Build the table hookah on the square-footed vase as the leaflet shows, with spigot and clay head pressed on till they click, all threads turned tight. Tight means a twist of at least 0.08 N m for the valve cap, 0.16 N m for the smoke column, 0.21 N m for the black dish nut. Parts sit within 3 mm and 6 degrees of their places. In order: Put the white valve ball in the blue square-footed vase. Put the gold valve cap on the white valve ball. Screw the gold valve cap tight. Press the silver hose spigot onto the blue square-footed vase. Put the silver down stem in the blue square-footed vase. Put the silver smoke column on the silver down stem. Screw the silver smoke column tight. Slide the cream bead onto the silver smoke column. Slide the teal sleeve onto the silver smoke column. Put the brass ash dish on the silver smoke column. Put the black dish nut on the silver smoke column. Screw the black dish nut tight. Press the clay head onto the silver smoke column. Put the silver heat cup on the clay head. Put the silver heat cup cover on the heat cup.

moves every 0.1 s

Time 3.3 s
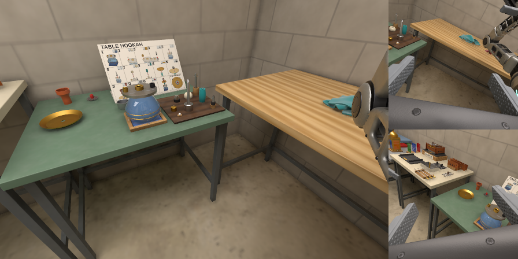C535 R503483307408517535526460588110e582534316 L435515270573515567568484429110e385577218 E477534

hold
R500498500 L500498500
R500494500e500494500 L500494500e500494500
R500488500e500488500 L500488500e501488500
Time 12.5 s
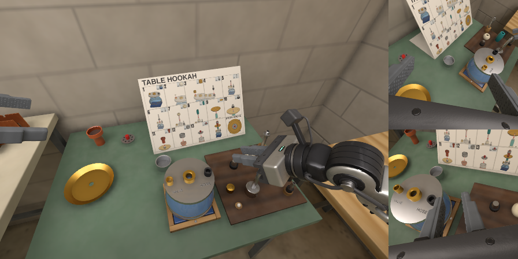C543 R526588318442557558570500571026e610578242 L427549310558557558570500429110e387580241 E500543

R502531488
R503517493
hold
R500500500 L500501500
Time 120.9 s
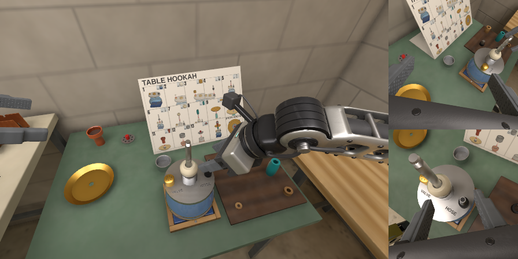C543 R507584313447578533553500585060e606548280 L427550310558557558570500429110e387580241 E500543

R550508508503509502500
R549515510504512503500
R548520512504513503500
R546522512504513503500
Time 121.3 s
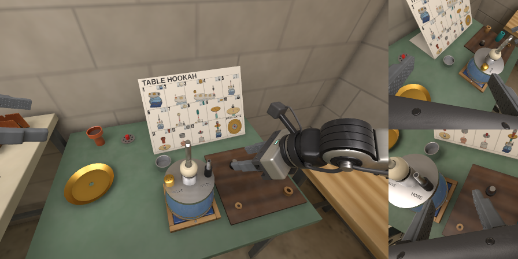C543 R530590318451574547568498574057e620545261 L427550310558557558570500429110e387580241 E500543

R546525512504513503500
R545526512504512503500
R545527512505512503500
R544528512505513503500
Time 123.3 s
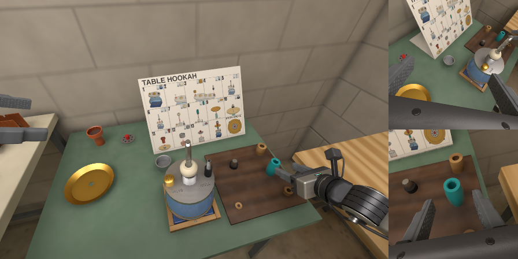C543 R571618329477557579596500527057e618567226 L427550310558557558570500429110e387580241 E500543

R496517514e486523506
R494521518e480531507
R493522517e478530508
R494519516e480524508
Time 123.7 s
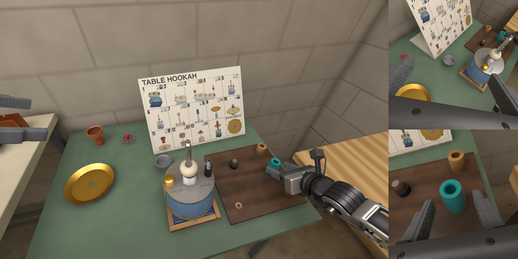C543 R569626336477557579596500527057e611578229 L427550310558557558570500429110e387580241 E500543

R496516513e483519506
R497512509e487514504
R498508506e491509503
Re496504502
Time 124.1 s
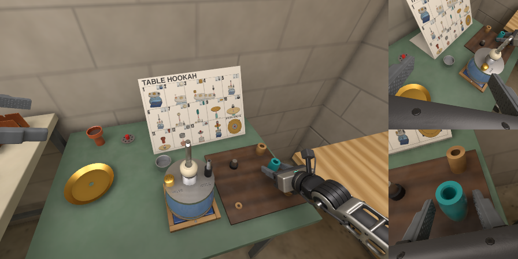C543 R567632341477557579596500528057e605584231 L427550310558557558570500429110e387580241 E500543

R500501501
hold
R500500500500500500460
R500500500500500500460
R500500500500500500460
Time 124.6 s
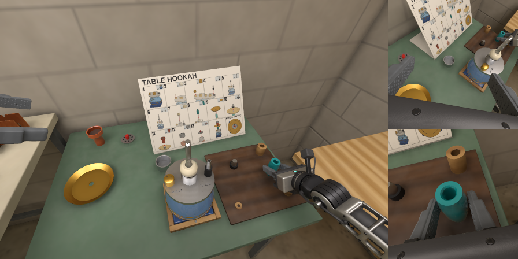C543 R567631341477557579596500527034e605585232 L427550310558557558570500429110e387580241 E500543

R500500500500500500466
hold
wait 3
R498489499500496500500
R494476498500493500500
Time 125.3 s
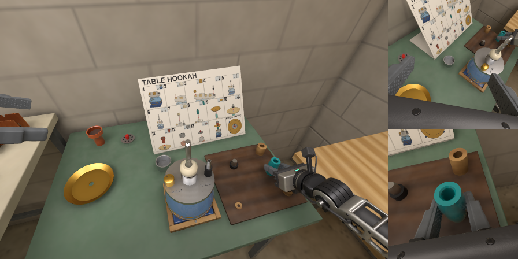C543 R567628341475557578595500531034e607583232 L427550310558557558570500429110e387580241 E500543

R485464496500490500500
R476459492500488500500
R470456490500487500500
R467456489500488500500
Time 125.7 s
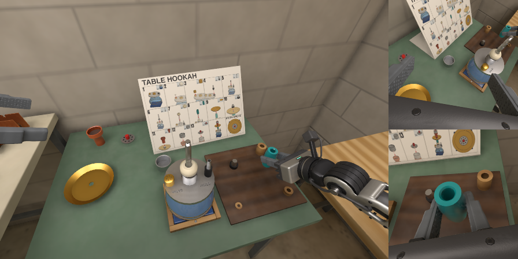C543 R558613338464557574590500545034e614573236 L427550310558557558570500429110e387580241 E500543

R464457488500489501500
R463458487500490501500e503491514
R463459487500491500500e500495517
R462460487500491500500
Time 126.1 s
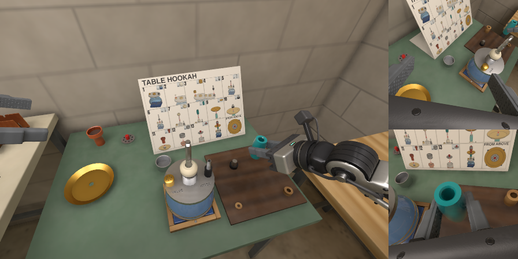C543 R542595332453557567582500557034e616570242 L427550310558557558570500429110e387580241 E500543

R460461487500490500500
R461461487500490500500
R460461486500491501500
R460462485500491501500
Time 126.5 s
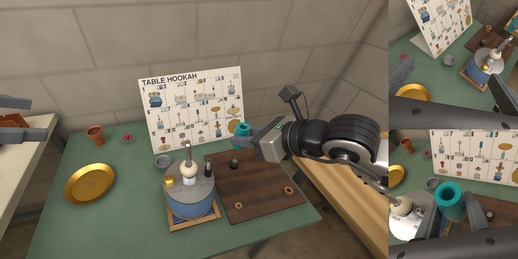C543 R523576326443557559572500569034e611572254 L427550310558557558570500429110e387580241 E500543

R459463485500490500500
R459464485500490500500
R459466485500493500500
R460470485500496500500
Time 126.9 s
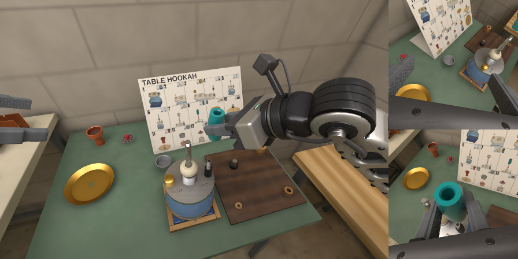C543 R506562319437557552563500577034e598573272 L427550310558557558570500429110e387580241 E500543

R463477486
R468486488500499501500
R477498492
R487508495
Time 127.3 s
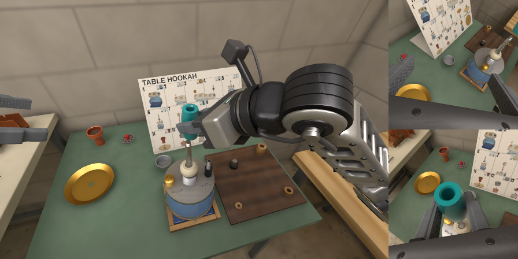C543 R494558315436557551563500578034e585572284 L427550310558557558570500429110e387580241 E500543

R495508498
hold
hold
R500500500
R500502500
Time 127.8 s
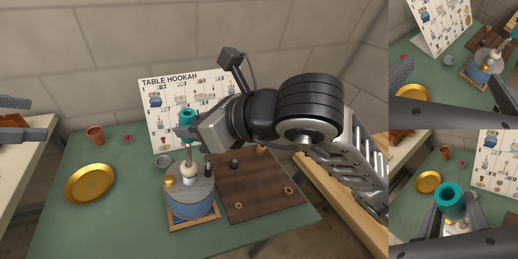C543 R493559314436557551562500578034e584574283 L427550310558557558570500429110e387580241 E500543

R500505501
R500506501
R500505500
R500505500
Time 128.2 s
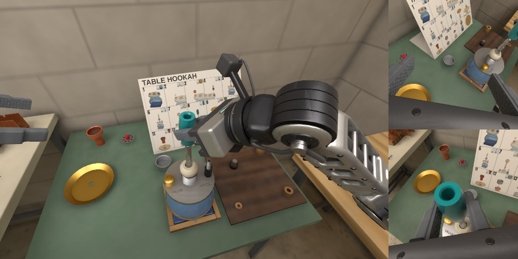C543 R493561315436557551562500578034e585575282 L427550310558557558570500429110e387580241 E500543

R500506500
R500506500
R500506500
R500505500
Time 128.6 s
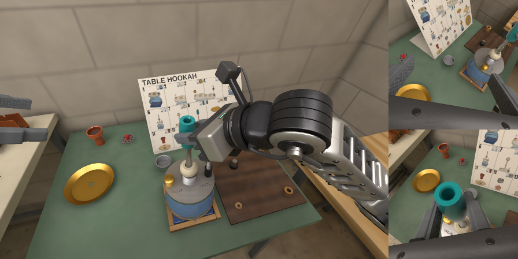C543 R493564315436557551562500578034e585576280 L427550310558557558570500429110e387580241 E500543

R501503500
hold
R500500500
hold
R499502500
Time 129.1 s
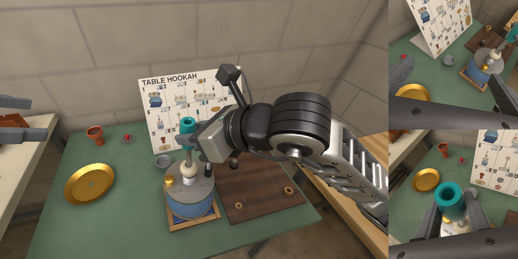C543 R493565315436557551563500578034e586576279 L427550310558557558570500429110e387580241 E500543

R500510499
R500520500
R500526500
R500528500
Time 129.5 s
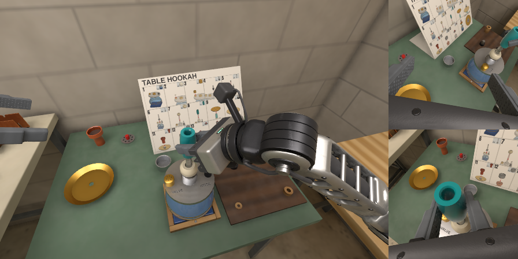C543 R493574315436557551562500578034e588580275 L427550310558557558570500429110e387580241 E500543

R500525500
R500520500
R501514500
R501510500
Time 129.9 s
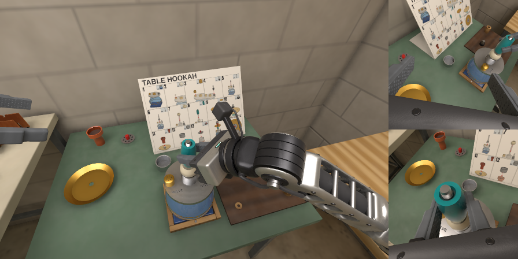C543 R493581315436557551562500578034e590583269 L427550310558557558570500429110e387580241 E500543

R500505499
hold
hold
R500500500500500500516
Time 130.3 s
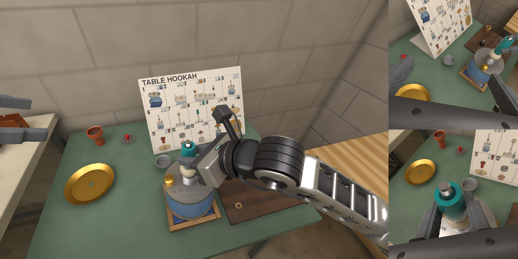C543 R493582315436557551562500578036e590584268 L427550310558557558570500429110e387580241 E500543

hold
hold
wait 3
R500488500 L497511499501501503500
R501475501 L494523497502502506500
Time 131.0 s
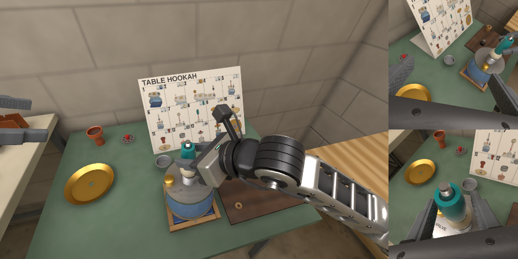C543 R493581315436557551563500578050e590583269 L427551309558558558570502429110e387581240 E500543

R502463503 L490534495504503510500
R504457505e494478528 L488541494505503513500
R508452508 L486547494506504515500
R513451511 L485549494506505517460
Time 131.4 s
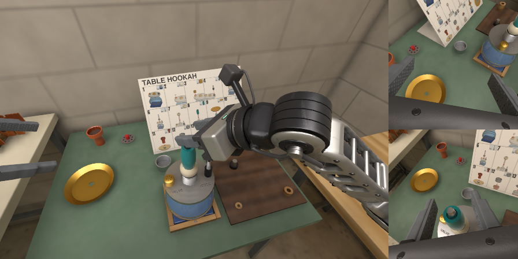C543 R495563317436557551563500578050e588574280 L422568307550563560565519426110e396589228 E500543

R520455515 L484550493506505518460
R528462519500501500500 L483550492507505519460
R536472523 L483550492508505520460
R542481524500502500500 L483549493508506521460
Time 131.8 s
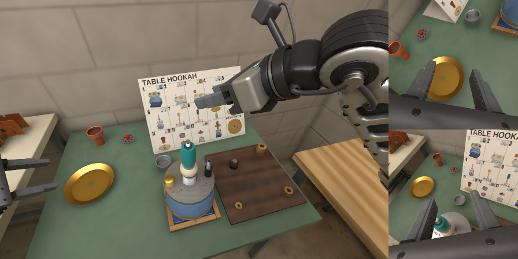C543 R506546324436557552563500578050e593564284 L415590304537568563550543425036e407593211 E500543

R546490524500503500500 L483549493508506522477e527502467
R547498522 L483549494508506522500e528500470
R549504520500502500500 L485548494508506523500e527498473
R550507519500503500500 L487546495508507523500e524496477
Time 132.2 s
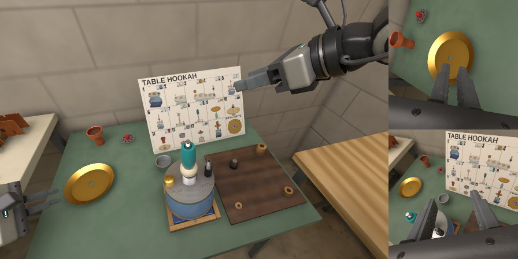C543 R527544334438557554565501576050e605562274 L408611302520569569526564428013e418593198 E500543

R550509516 L490541496507506521500
R550510515500502499500 L493534498507505518500
R550510513500503499500 L496527499506504515500
R549508511e513499478 L497520500504503511500
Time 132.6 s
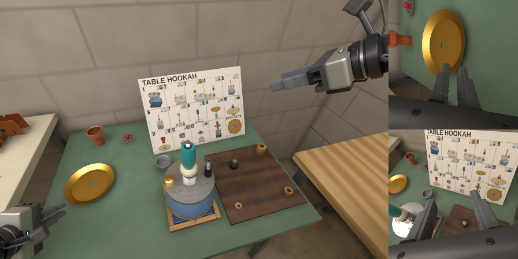C543 R548548340440557556568500573050e613561262 L404627301507565575501575434013e425592191 E500543

R544505510500502500500 L498511500502502506500
R538502508500502500500 L500504500
R531498507500502500500
R523497506500502500500
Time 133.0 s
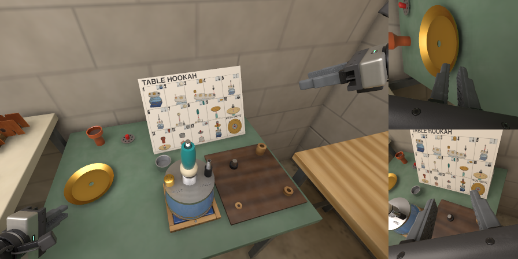C543 R565549344441557557570500572050e617559257 L404629301505564576496577436013e426592191 E500543

R513498504
R504499501
hold
hold
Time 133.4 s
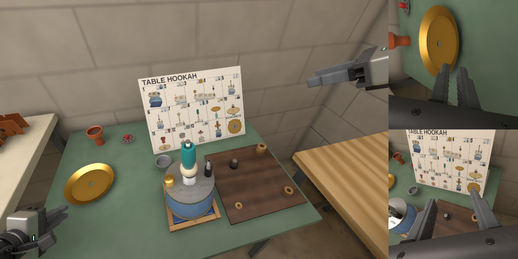C543 R569548345442557558571500571050e617559256 L404629301505564576496576436013e426592191 E500543

L501506507
L502512514
L502514517
L502514517
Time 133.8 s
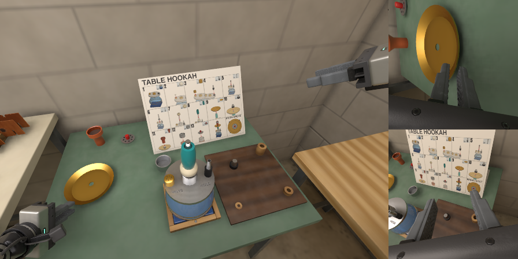C543 R569548345442557558571500571050e617559256 L405634306505564576496577436013e426595195 E500543

L502513515
L501510512
L501507508
L500505506
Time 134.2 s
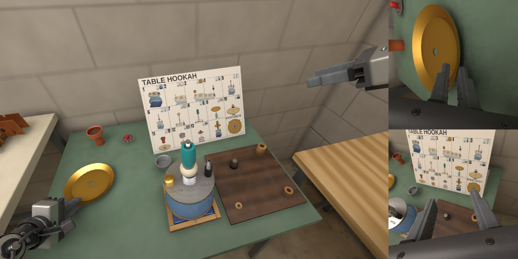C543 R568548345442557558571500571050e617559256 L405638311505564576496576436013e425597200 E500543

Le505503504
L500501501
hold
L500500500500499500487
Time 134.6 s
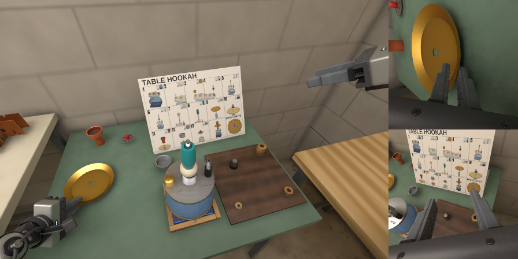C543 R568548345442557558571500571050e617559256 L405639311505564576496576436013e427598202 E500543

hold
hold
L500499500
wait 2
L500488500501501500500
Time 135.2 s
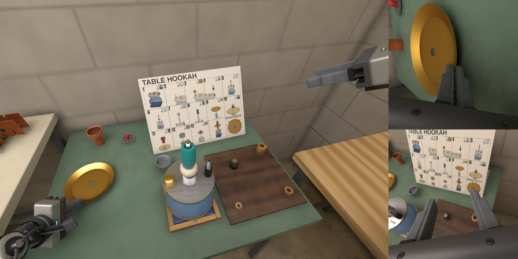C543 R568548345442557558571500571050e617559256 L405639311505565576496576435002e427598202 E500543

L501475500501503500500
L505463500501509500500
L510455500501515500500
L514450500501518500500e464487502
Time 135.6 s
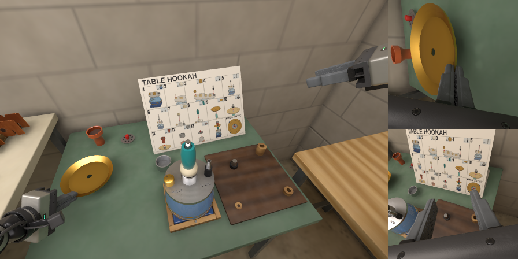C543 R568548345442557558571500571050e617559256 L407625311514565575488576436002e418595201 E500543

L519449500501519500500e467488506
L524449500501519500500e469489511
L527450500501518500500
L529452499501517500500
